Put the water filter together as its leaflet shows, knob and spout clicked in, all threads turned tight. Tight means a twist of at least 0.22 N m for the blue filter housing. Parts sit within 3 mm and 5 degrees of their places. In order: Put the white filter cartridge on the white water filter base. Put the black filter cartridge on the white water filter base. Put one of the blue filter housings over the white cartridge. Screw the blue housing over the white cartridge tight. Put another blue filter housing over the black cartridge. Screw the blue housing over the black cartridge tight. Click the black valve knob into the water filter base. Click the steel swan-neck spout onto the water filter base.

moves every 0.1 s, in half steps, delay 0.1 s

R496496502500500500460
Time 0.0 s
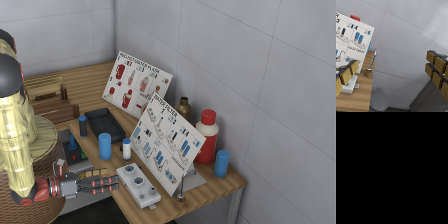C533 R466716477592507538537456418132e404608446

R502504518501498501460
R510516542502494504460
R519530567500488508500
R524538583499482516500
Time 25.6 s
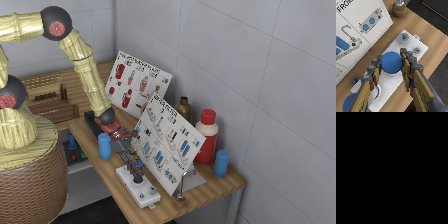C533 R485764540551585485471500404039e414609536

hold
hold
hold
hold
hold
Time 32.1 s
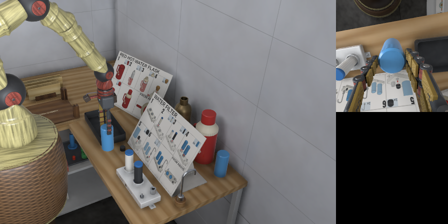C533 R445743587500600501452499588056e396595541

R522454479500416500500
R519456477499416499500
R520458475499416499500
R520460475499416499500
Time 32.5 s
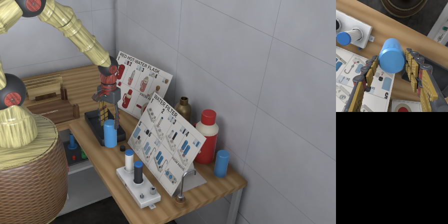C533 R450734583500600500411500545056e394591537

R522462477500416500500
R523464475500416500500
R524464474500416500500
R523466472500416500500
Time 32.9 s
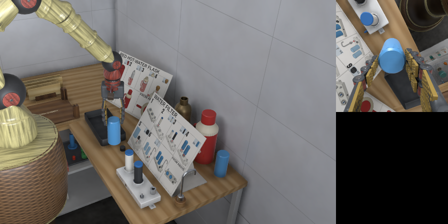C533 R455727578500600501401500486056e393587534

R524468471499416499500
R529472469499416499500
R531474466500416500500
R534478463500416500500e511500494
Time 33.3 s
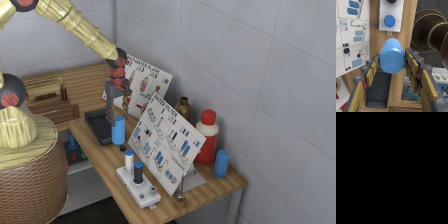C533 R460721572500600500427500432056e392585531

R537486460500416500500e514504494
R539492455500416500500e520506496
R542494455499420499500e524506498
R537504460500434497500e525508499
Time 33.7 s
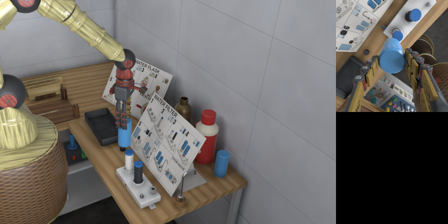C533 R469719564499600501479500402056e395585530

R526514469499454499500e526510502
R512510484500476500500
R503502494
R497496497
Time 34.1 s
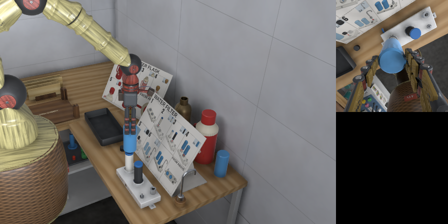C533 R474721559499600500507500400056e399586529

hold
hold
hold
R500506494
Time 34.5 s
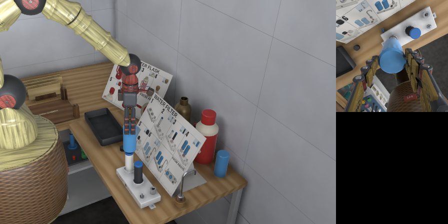C533 R473721559500600500507500400056e399586529

R497516492
R497534492
R497550494
R497566497
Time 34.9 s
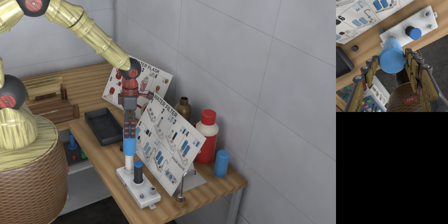C533 R473727558499600500507500400056e401587530

R497572497
R499566499
R497558497
R497544497
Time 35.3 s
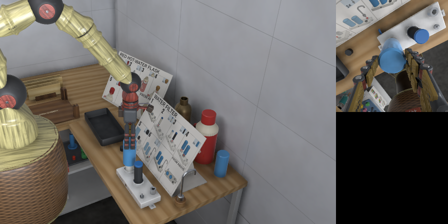C533 R473742559499600500507500400056e409594533

R497532497
R499520499
R497516497
R499514499
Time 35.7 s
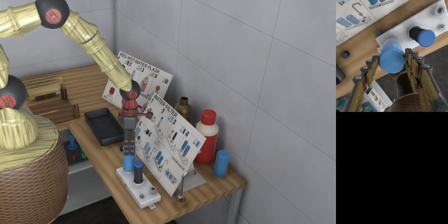C533 R473749559499600500507500400056e413598534

R500510497
R500504497
hold
hold
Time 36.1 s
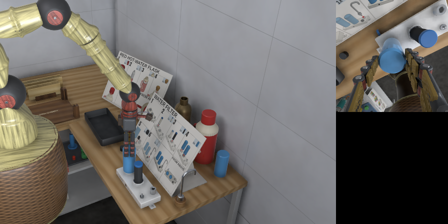C533 R473750558499600500507500400056e414599535

R499502499500544497500
R497502497500590497500
R497502497500612500500
R497502497500614500500
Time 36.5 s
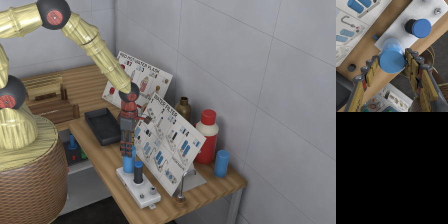C533 R473751558500600500467500405056e414599535

R497502497500616500500
R497502497500616500500
R497502497500614500500
R497502497500614500500
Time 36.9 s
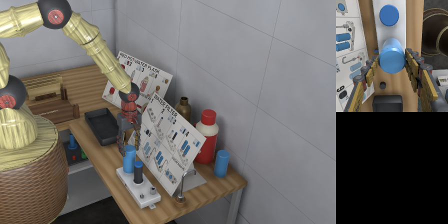C533 R473751558500600500409500459056e414598535

R497502497500614500500
R497502497500616500500
R497502497500616500500
R497502497500614500500
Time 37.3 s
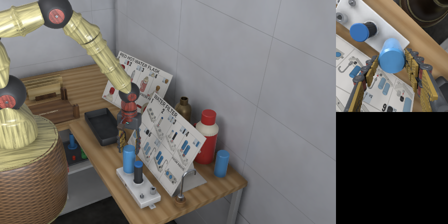C533 R473751558500600500408500539056e415598535

R497502497500614500500
R496502499500616500500
R496502499500616500500
R497502500500614500500
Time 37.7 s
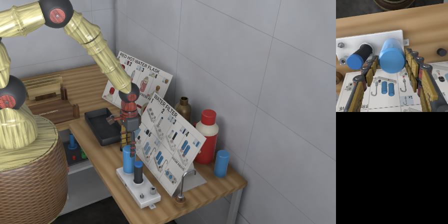C533 R473751558500600500465500594056e415598536

R497502500500614500500
R499502499500614500500
R499502499500616500500
R499502499500616500500
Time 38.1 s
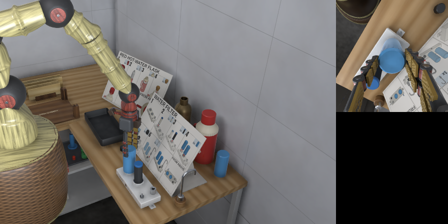C533 R473751558500600500544500590056e416597536

R499502499500614500500
R499502499500614500500
R499502499500616500500
R499502499500616500500
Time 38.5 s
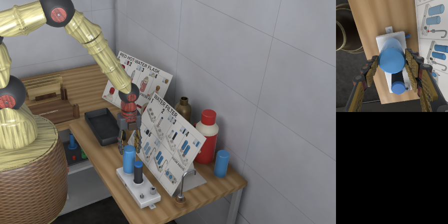C533 R473751558500600500596500529056e417597536

R499502499500614500500
R499502499500614500500
R499502499500614500500
R499502499499608501512
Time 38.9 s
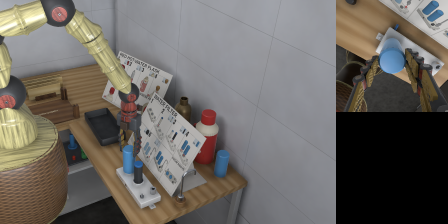C533 R473751558500600500586500450056e417597536

R499502499499570501500
R499502499500528500500
hold
hold
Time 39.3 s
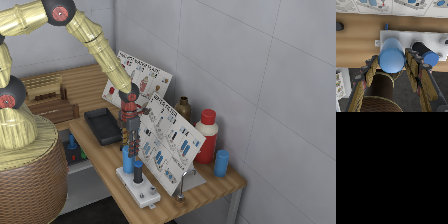C533 R473751558500600500559500419056e418596537

hold
hold
hold
R497496497500492500500
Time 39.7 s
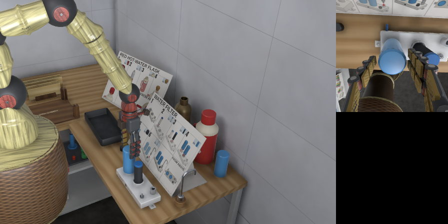C533 R473752559500600500559500419068e418597537

R497496497500454500500
R500498497500414500500
R500498497501392501500
R499498499501386501500
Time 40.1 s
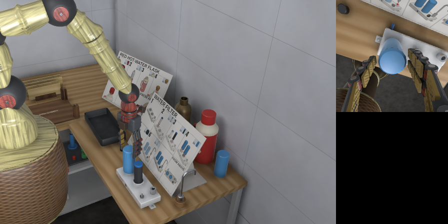C533 R473752558500600500586500450068e418596537

R497496497500386500500
R497496497500386500500
R500496497501386501500
R500498497501386501500
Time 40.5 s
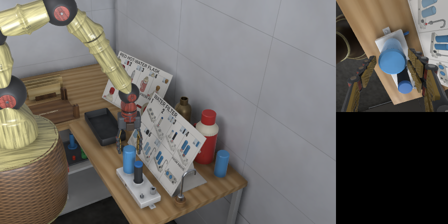C533 R473752559500600500596500529068e418596537

R500498497500386500500
R497498497500386500500
R499496499501386501500
R500496497501386501500
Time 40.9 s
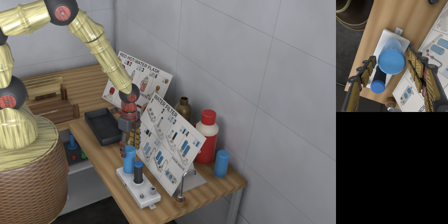C533 R473752558500600500543500590068e419596537

R500498497501386499500
R500498497501388499500
R499496499500388500500
R499496499500386500500
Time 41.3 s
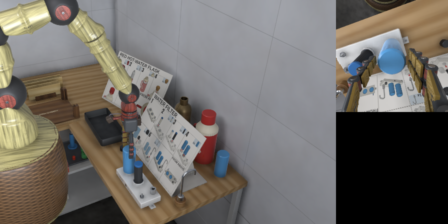C533 R473752558500600500464500593068e419596537

R497498497500386500500
R497498497501386501500
R497498497501386501500
R500498497500386500500
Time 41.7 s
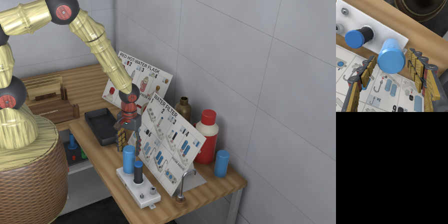C533 R473752559500600500407500537068e420595537

R500498497500386500500
R499496499500386500500
R497496497501386499500
R499496499501386499500
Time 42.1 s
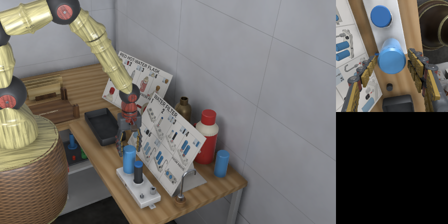C533 R473752558500600500410500456068e420595538

R500496497501388501500
R500498497501388501500
R500498497500386500500
R499498499500392500500
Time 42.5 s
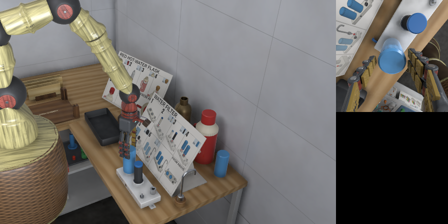C533 R473752558500600500470500405068e421595538

R499496499500432500500
R497496497501474499500
Re453542481
R497498497500500500476
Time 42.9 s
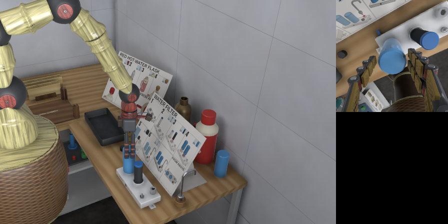C533 R473752558500600500511500401068e421594538

hold
hold
hold
hold
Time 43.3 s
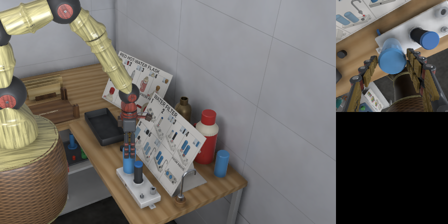C533 R473752558500600500511500401059e421595538

hold
hold
hold
hold
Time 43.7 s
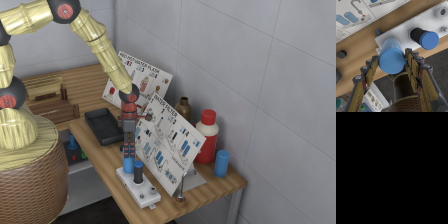C533 R473752558500600500511500401056e421595538

hold
R499498499500546500500
R499498499500592500500
R499498499500614500500
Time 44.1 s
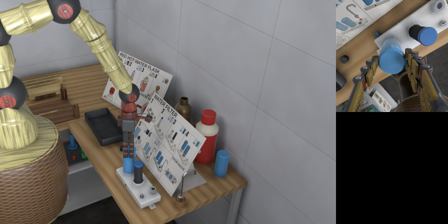C533 R473752558500600500490500401056e421595538

R499498499500614500500
R499498499500614500500
R499498499500614500500
R499498499500614500500
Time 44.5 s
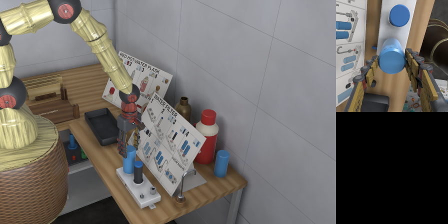C533 R473752558500600500420500440056e421594538

R499498499500614500500
R497498497499614499500
R497498497499614499500
R497498497500612500500e501506501
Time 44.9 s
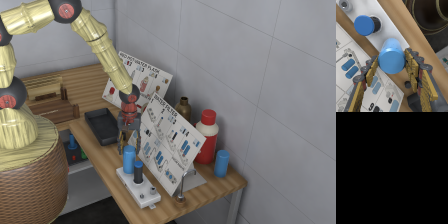C533 R473752558500600500402500518056e422594538

R497498497500612500500
R497498497500614500500
R497498497500614500500
R497498497500614500500
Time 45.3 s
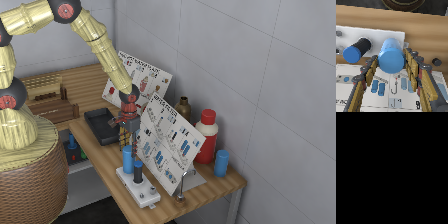C533 R473752558500600501446500584056e421594538

R497498497499614501500
R497498497499614501500
R497498497499614501500
R496498499499614501500
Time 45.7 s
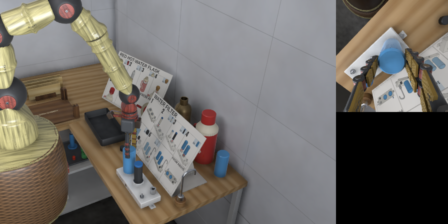C533 R473752558500600501524499597056e422594538

R496498499499614501500
R496498499499614501500
R497498500499614501500
R497498500499614501500
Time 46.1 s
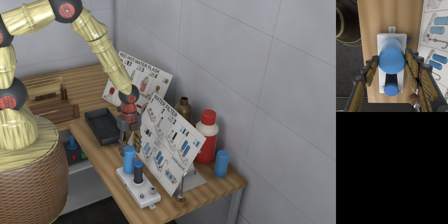C533 R473752558501600501588499548056e422594538

R497498500499612501500
R499498499499612501500
R499498499499614501500
R499498499499614501500
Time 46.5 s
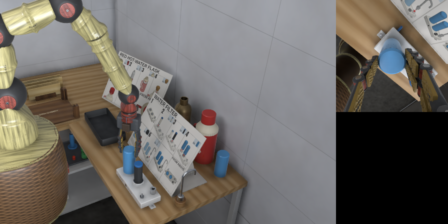C533 R473752558501600500595499469056e422594538

R499498499500606503511
R499496499500568503500
R499496499500528503500
hold
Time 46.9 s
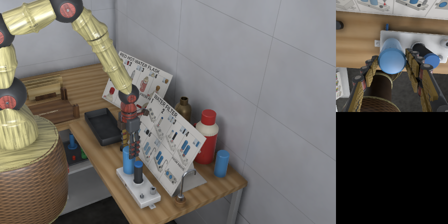C533 R473752558500600500560500420059e423594539

R499498499500500500500
hold
R499496499500492500500
R500496497500454500500
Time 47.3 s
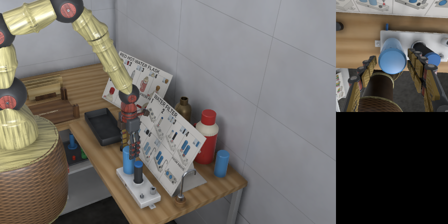C533 R473753558500600500560500420067e423594539

R500496497501412501500
R499498499501390501500
R500498497503386500500
R497498497501386499500
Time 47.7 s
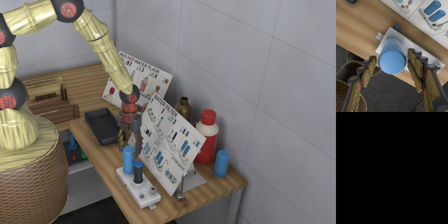C533 R473753559500600500595500469067e423594539

R497496497500386500500
R497496497500386500500
R500496497500386500500
R500498497501386501500
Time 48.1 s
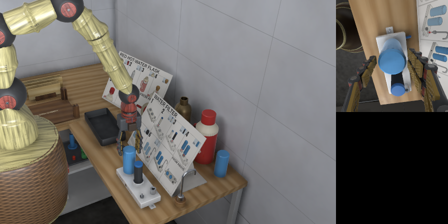C533 R473752558500600500587500549067e423593539

R499498499501386501500
R497498497500388500500
R497496497500386500500
R500496497500386500500
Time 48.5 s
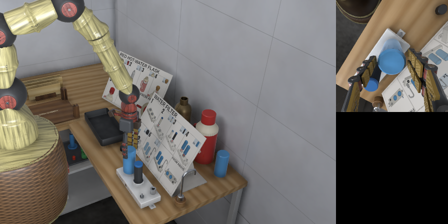C533 R473753558500600500523500597067e424593539

R500498497500386500500
R500498497501386501500
R499498499501386501500
R500496497501388499500
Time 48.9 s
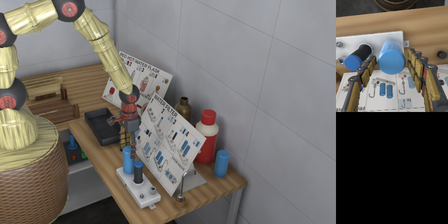C533 R473753558499600500444500583067e424593539

R499496499501388499500
R499496499500386500500
R499498499500386500500
R500498497500386500500
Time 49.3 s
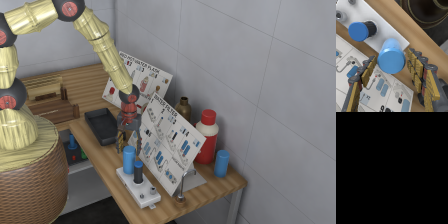C533 R473752558500600500401500516067e424593539

R498498496500386500500
R497496497501386501500
R497496497501386501500
R499496499501386499500
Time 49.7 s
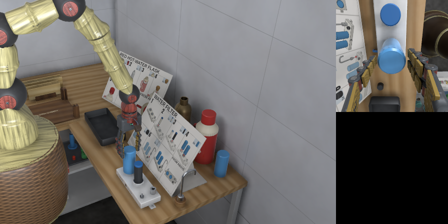C533 R473752558500600500421500438067e424593539

R499498499501386499500
R499498499500386500500
R500498497500394500500
R500496497500432500500
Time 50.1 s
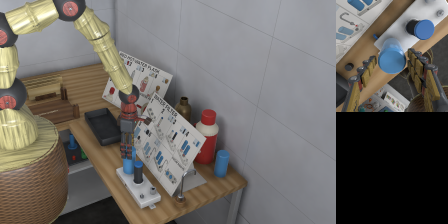C533 R473753558500600500491500400067e425593539

hold
hold
R499498499500500500477
R499498499
hold
